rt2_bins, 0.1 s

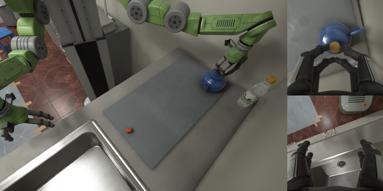R 430 -308 85, 0 0 -100, 0 100 0, 126, tips 18 -74 147, 18 74 147, -18 74 147, -18 -74 147. L 510 613 146, 0 0 -100, 14 99 0, 22, tips 18 18 146, 18 -20 146, -18 -5 142, -18 6 142. Base. Camera 790 4 652, -49 27 -83, 40 91 5

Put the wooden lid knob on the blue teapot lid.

0 128 128 128 128 128 128 0 128 128 128 128 128 128 128 128 128 128 128 128 126 125 128 128 128 85 241 128 128 128 128 128 128 128 128 128 128 128 128 128 128 128
